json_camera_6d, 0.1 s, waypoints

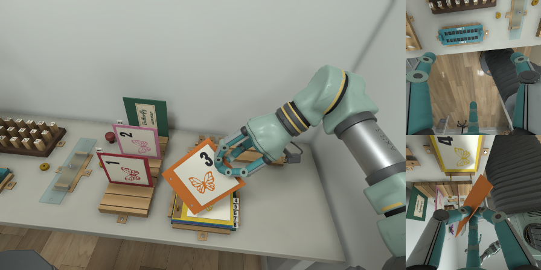R 41 63 472, -72 55 43, -33 27 -90, 0, tips 0 -12 145, 4 3 145, -5 3 145. L -621 -42 370, -6 70 71, 94 -19 27, 142, tips 0 82 147, 71 -41 147, -71 -41 147. Base. Camera 595, 5 -70 -71
{"right": {"position": [0.041, 0.063, 0.472], "rotation": [0.614, 0.789, 0.010, -0.332, 0.270, -0.904], "gripper": 0.000, "thumb": [0.000, -0.012, 0.145], "index": [0.004, 0.003, 0.145], "middle": [-0.005, 0.003, 0.145]}, "left": {"position": [-0.621, -0.042, 0.370], "rotation": [-0.324, -0.685, 0.653, 0.944, -0.194, 0.266], "gripper": 0.142, "thumb": [0.000, 0.082, 0.147], "index": [0.071, -0.041, 0.147], "middle": [-0.071, -0.041, 0.147]}, "base": [0.000, 0.000, 0.000]}

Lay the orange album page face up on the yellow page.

{"right": {"position": [0.055, 0.061, 0.486], "rotation": [0.485, 0.864, -0.134, -0.375, 0.067, -0.925], "gripper": 0.033, "thumb": [0.000, 0.014, 0.128], "index": [-0.026, -0.015, 0.114], "middle": [0.025, -0.015, 0.116]}, "left": {"position": [-0.621, -0.042, 0.369], "rotation": [-0.325, -0.685, 0.652, 0.944, -0.195, 0.265], "gripper": 0.142, "thumb": [0.000, 0.082, 0.147], "index": [0.071, -0.041, 0.147], "middle": [-0.071, -0.041, 0.147]}, "base": [0.000, 0.000, 0.000]}
